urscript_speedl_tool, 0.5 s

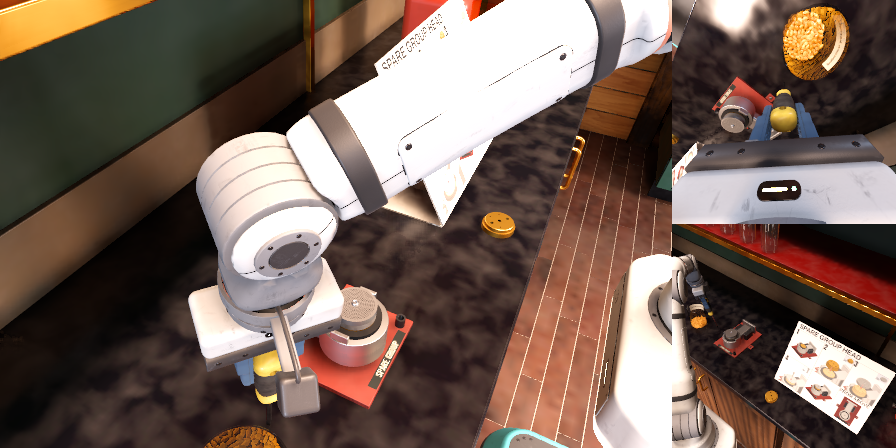R -54 414 283, -7 98 18, -92 0 -39, 32. Base. Camera 1506, 2 65 76, 100 -2 0

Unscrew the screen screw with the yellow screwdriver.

speedl(in_tool([-0.015, -0.002, -0.059, -0.01, 0.02, -0.08]), a=5)
rq_move(254)
set_base([0.000, 0.000, 0.000])
